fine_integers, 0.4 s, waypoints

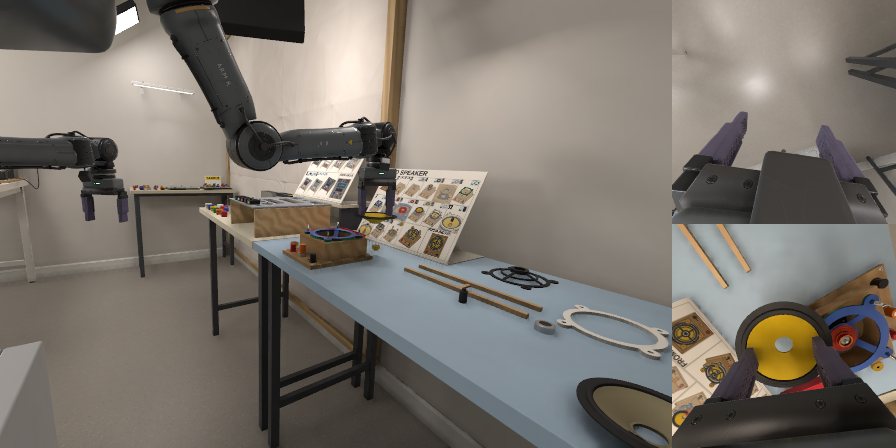R 356 -653 941, 0 -1 -100, -26 97 -1, 72. L 428 180 874, 0 0 -100, 0 -100 0, 94. Camera -510 -545 1055, 98 0 -18, 1 -100 4
35565,-65259,94057,-4073,31139,-138,7208,42814,17970,87427,-31409,-2,5,9400

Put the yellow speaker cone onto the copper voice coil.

36456,-56254,94057,-4306,31117,-27,7481,42855,17943,87404,-31417,13,0,9400
